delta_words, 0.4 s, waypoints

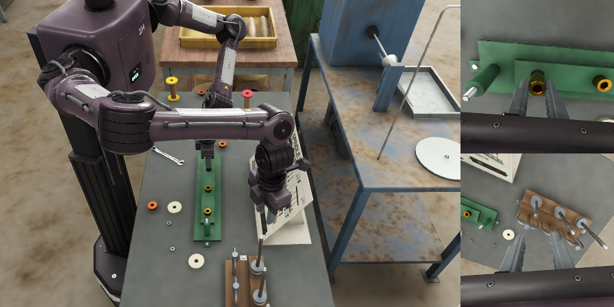R 103 782 552, -1 100 -1, 52 0 -86, 33. L -65 1055 981, 0 100 0, 2 0 -100, 22. Base. Camera 1124, 1 72 70, 100 -2 0

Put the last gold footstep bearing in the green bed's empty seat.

R right 0 tipaway 0 L left 1 down 21 close 21 B500500500
